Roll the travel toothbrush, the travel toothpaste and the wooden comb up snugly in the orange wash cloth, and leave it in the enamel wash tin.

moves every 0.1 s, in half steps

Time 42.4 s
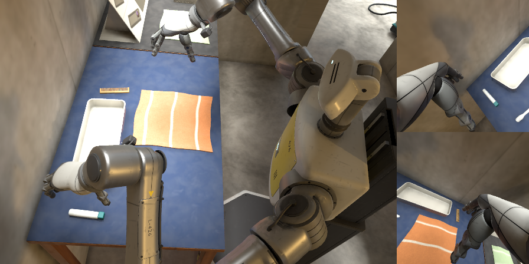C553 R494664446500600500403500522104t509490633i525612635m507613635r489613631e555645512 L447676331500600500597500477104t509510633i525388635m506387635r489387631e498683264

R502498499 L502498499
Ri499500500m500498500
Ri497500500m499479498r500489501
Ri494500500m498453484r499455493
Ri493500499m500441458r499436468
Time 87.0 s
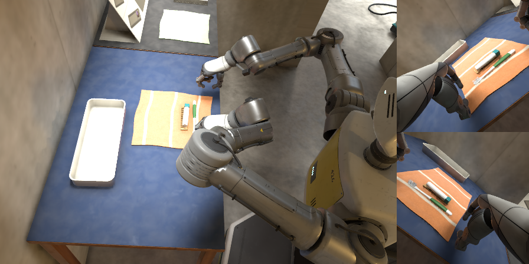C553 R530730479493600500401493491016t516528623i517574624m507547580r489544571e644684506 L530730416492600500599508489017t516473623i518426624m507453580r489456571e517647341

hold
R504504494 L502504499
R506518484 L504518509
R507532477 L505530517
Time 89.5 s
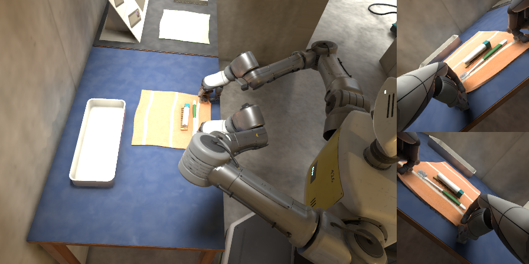C553 R532744473493600500401493491000t518541623i519562625m507547580r489544571e644696504 L530744420493600500599507489000t518457623i519440625m507453580r489456571e519658347

Rt501506500i501493499 Lt501494499i501507498
Rt501506499i500498498 Lt500497499i500503498
Rt500502499i500497498 Lt501492497i501508496r500500499
Rt501507497i501491496m500500499r500500499 Lt501487494i502513492m500500497r500500497
Rt501511495i502486494m500500496r500500497 Lt502483492i503517490
Rt502516493i503483491 Lt502484492m500500496r500500497
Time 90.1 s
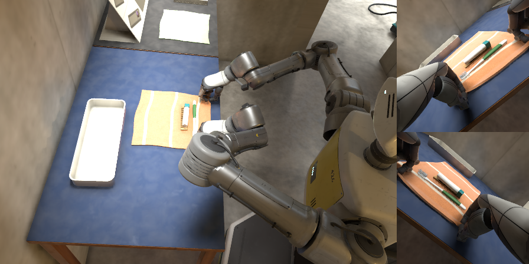C553 R532744473493600500401493491000t518544623i519560625m507547579r489544570e645696504 L530744420493600500599507489000t518456623i519442625m507453577r489456569e519658347

Rt502516493m500500496r500500497 Lt502484493m500500497r500500497
Rt502516493i503484491m500500497r500500497 Lt502485493m500500497r500500497
R504498498t502515493m500500497r500500497 L505498498t502485494m500500497r500499497
R517492499t502515493m500500497r500500497 L518492496t502485494m500500497r500499497e506492508
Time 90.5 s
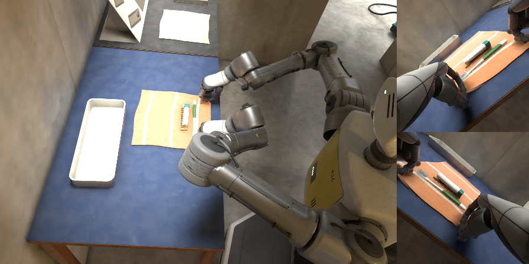C553 R532744474493600500401493491000t519544623i520559624m507547574r489544566e645696504 L531744420493600500599507489000t519454622i522442625m507453574r489456565e519658347

R534486498t502515493m500500497r500501497 L535486495t501486494m500500497r500499497e511488515
R550486500499500498500t502515493m500500497r500501497 L550486495499500498500t501486493m500500497r500499497e513494518
R558492498500500496500t502515493m500500497r500501497 L557492496t501486493m500500497r500499497e514502522
R560496497t502515493m500500497 L560498497501500497500t501486493m500499498r500499498e515506524
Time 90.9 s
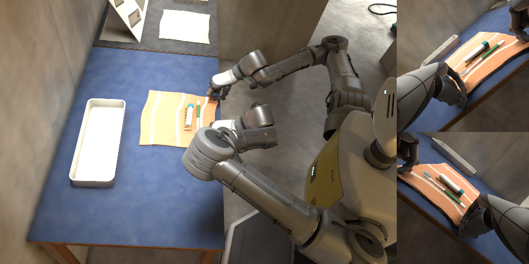C553 R541742474494600500401494491000t519544623i519559624m507547571r489545562e654688504 L540742420494600500599506489000t519454623i522442625m507453570r489454561e521656351

R558498498500500496500t502515493m500501497r500501498 L557500496500500496500t501486494m500499498r500499499e518506525
R551498497t502515493 L553498496t501486494m500499499e517504523
R542498497t502515493m500501499r500502499 L542498497t501486494m500499499
R525498498t502515493 L525498498499500498500t501486493
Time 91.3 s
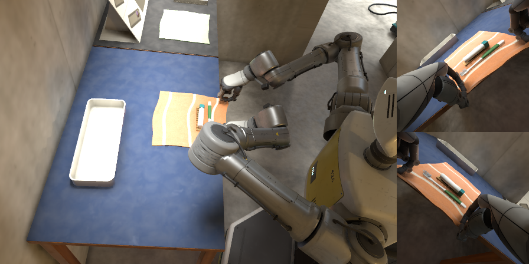C553 R552742474496600500401496491000t519544623i519559624m507548568r489546560e664683502 L551742420496600501599504489000t519454623i522442625m507452568r489454560e524657356

Rt502515493 Lt501486493
Rt502515493 Lt501486493
R499498498501500497500t502515493 Lt501486493
Rt502515493 Lt501486493
